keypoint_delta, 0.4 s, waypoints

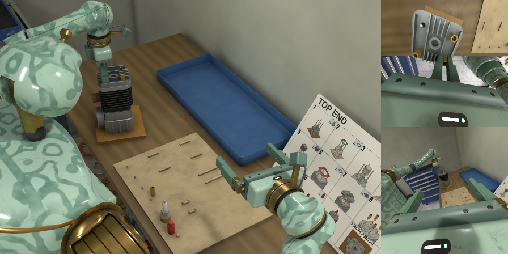R 111 720 770, -44 7 90, 90 9 43, 110. L -269 885 1307, 0 100 0, 30 0 -95, 11. Base. Camera 1109, 0 64 77, 100 1 0

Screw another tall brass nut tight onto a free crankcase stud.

R500500500 L500500500496499509506499489 B500500500
